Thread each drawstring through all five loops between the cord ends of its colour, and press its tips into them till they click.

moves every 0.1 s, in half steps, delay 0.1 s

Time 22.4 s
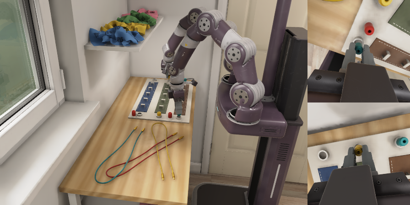C527 R525665670507588547599501483018e558561618 L531666550509600500489500599018e556551524

L500498500
hold
hold
hold
R503502497500498500500 L503506495
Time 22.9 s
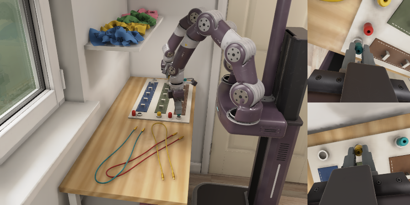C527 R525665670507588547599501483018e558561618 L531666551509600500489500599018e556551524

R503508495 L504510494
R501508496 L503510495
R501506497 L501508497499500503500
R501502497494500500500 L499504498499500509500
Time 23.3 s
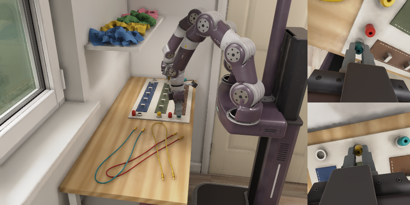C527 R525666669507588546599501484018e558562618 L532668550509600500489501599018e555552525

R501500497486500503500 L499502498499502515500
R502500499479500505500 L501502497499502522500
R502502499476500504500 L503502497498500526500
R503502501480500503500 L504502499497500522500
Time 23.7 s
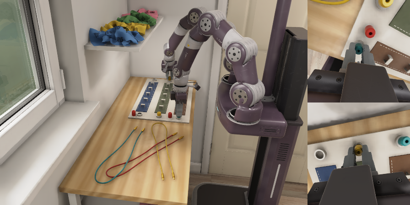C527 R525667669505594535599501484018e558561621 L531669550496600499490501600018e558551526

R501502502486500503500 L504502499499500515500
R500500500492500503500 L504502499501500508500
hold
L501498497
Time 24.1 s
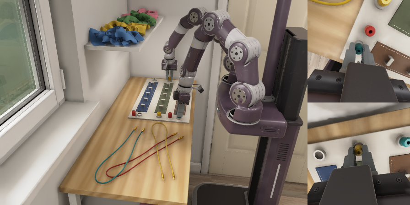C527 R525668670504597526599500484018e559562625 L532670550486599498490501600017e562551527

hold
hold
hold
R502500499
R502504499500500500512
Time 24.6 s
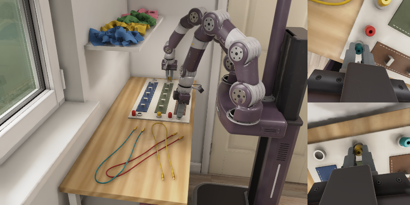C527 R525668670504597526599501484018e559562625 L532670550486599498490501600017e562551527

R501502497
hold
hold
R501494497
R502474499 L501502497
